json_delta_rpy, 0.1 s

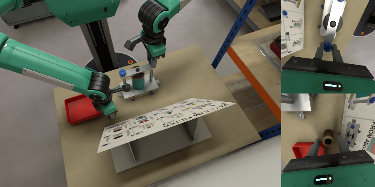R 582 -53 59, 0 0 -100, 98 18 0, 52. L 493 169 186, 0 0 -100, -100 -5 0, 26. Base. Camera 888 -3 745, -44 13 -89, 34 94 -3

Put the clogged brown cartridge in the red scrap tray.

{"right": {"position": {"x": 0.0, "y": 0.4, "z": -1.7}}, "left": {"position": {"x": 0.1, "y": -0.3, "z": -0.8}, "rotation": {"roll": 0.1, "pitch": -0.2, "yaw": 0.4}, "grip": 0.00}}
